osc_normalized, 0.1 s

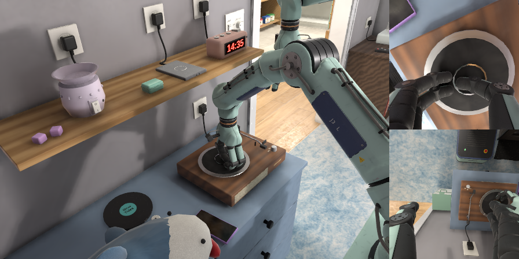R 624 -249 342, 0 0 -100, 0 100 0, 152, tips 0 -92 177, 15 90 178, -15 90 178. L 668 30 79, 0 0 -100, 95 -32 0, 5, tips 0 15 159, 15 -13 160, -15 -13 160. Camera 94 720 802, 62 -57 -53, -71 -70 -7

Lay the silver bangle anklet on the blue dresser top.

[0.000, 0.000, 0.000, 0.000, 0.000, 0.000, -1.00, 0.000, 0.000, 0.000, 0.000, 0.000, 0.000, 0.000, 0.000, 0.000, 0.000, 0.000, 0.000, 0.000, 0.000, 0.000, 1.00, 0.000, 0.000, 0.000, 0.000, 0.009, 0.000, 0.000, 0.010, 0.000]
